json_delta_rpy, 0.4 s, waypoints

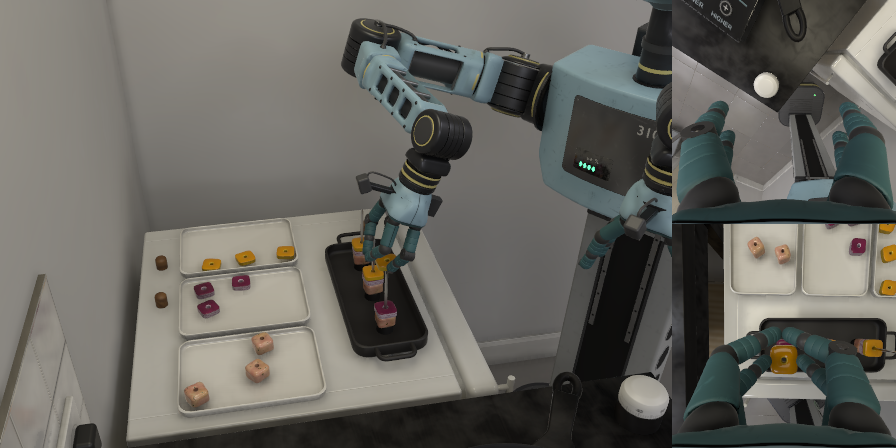R 477 -206 169, 33 -23 -91, -56 -83 0, 0, tips 19 -10 128, 19 6 126, -19 22 131, -19 -22 131. L 399 164 284, 0 0 -100, 0 -100 0, 112, tips 19 66 131, 19 -66 131, -19 -66 131, -19 66 131. Base. Camera 1164 384 837, -59 -59 -56, -70 71 -1

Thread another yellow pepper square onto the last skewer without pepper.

{"right": {"position": {"x": -0.3, "y": -2.0, "z": -16.4}, "rotation": {"roll": 0.0, "pitch": 0.0, "yaw": 1.7}, "thumb": {"thumb_x": 0.0, "thumb_y": 0.5, "thumb_z": 0.2}, "index": {"index_x": 0.0, "index_y": -0.3, "index_z": -0.2}, "middle": {"middle_x": 0.0, "middle_y": -15.1, "middle_z": -4.2}, "ring": {"ring_x": 0.0, "ring_y": 14.3, "ring_z": -4.2}}, "base": {"forward": 0.1, "left": 0.0, "turn_left": 0.0}}
